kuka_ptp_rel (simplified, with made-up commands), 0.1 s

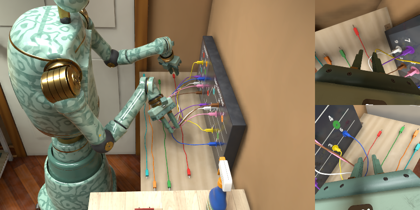R joints 23 0 -39 109 20 -145 -48, 467 -150 109, 49 -50 -71, -77 -63 -10, 27. L joints 31 16 -16 102 51 -129 -68, 539 277 94, 37 20 -91, 75 -64 16, 27. Torso joints 328. Base. Camera 257 -1037 1026, 11 74 -66, 99 -12 4

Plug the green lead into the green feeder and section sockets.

R: PTP_REL {A1 -1.06, A2 -0.34, A3 4.12, A4 0.16, A5 -0.80, A6 -1.02, A7 1.06}
L: PTP_REL {A1 -0.56, A2 -2.27, A3 -0.32, A4 -0.90, A5 -3.59, A6 -4.53, A7 4.66}
